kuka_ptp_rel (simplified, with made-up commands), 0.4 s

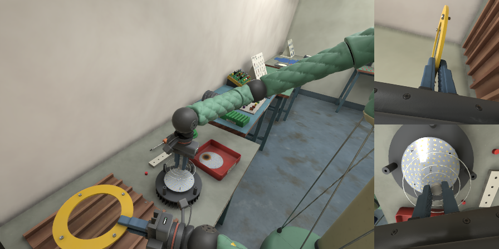R joints 50 18 -62 80 51 -94 -18, 832 -10 112, -1 0 -100, 93 -36 -1, 19. L joints 49 45 -79 85 -57 -36 35, 963 274 174, 98 -19 -1, -1 0 -100, 7. Torso joints 885. Base. Camera 841 551 658, -2 -85 -53, -100 -3 9

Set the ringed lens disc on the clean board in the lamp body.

R: PTP_REL {A1 -0.16, A2 -1.50, A3 -0.49, A4 -1.56, A5 -0.68, A6 0.78, A7 0.21}
R: GRIP(14.2)
L: PTP_REL {A1 0.03, A2 -0.02, A3 -0.03, A4 0.10, A5 0.14, A6 -0.08, A7 -0.22}
L: GRIP(0.0)
